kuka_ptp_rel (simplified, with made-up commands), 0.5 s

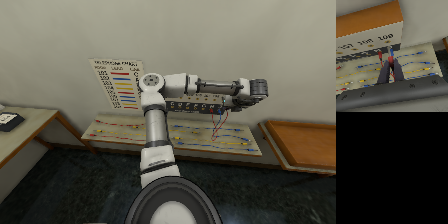R joints -21 103 86 112 -72 -89 -92, 726 -266 261, 52 0 -86, 1 -100 1, 13. Torso joints 648. Base. Camera 250 8 681, 70 7 -71, 10 -99 0

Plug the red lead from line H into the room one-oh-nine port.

PTP_REL {A1 0.09, A2 -0.44, A3 0.08, A4 -2.36, A5 0.39, A6 0.90, A7 2.71}
GRIP(0.0)
